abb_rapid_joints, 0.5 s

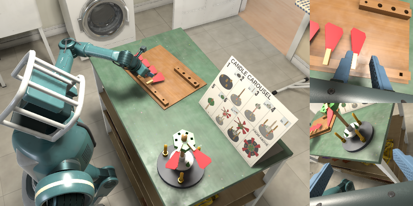R joints -29 53 67 126 -63 84 -11, 318 -363 215, 57 65 -50, 58 -75 -31, 110. L joints 70 79 -67 120 -124 76 62, 489 395 120, 58 21 -79, 34 -94 0, 32. Torso joints 339. Base. Camera 224 -644 1180, 17 61 -77, 96 -27 0
T_ROB_R: MoveAbsJ [-29.3,53.0,66.9,126.5,-63.1,83.7,-11.4], vmax, fine, tool0;
T_ROB_R: g_MoveTo 110.0;
T_ROB_L: MoveAbsJ [70.4,78.7,-66.5,119.7,-124.4,76.4,62.2], vmax, fine, tool0;
T_ROB_L: g_MoveTo 31.6;
Set_torso [338.9];
Set_base [0.0,0.0,0.0];

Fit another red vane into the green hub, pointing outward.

T_ROB_L: MoveAbsJ [69.6,79.5,-66.8,119.1,-125.3,75.8,63.3], vmax, fine, tool0;
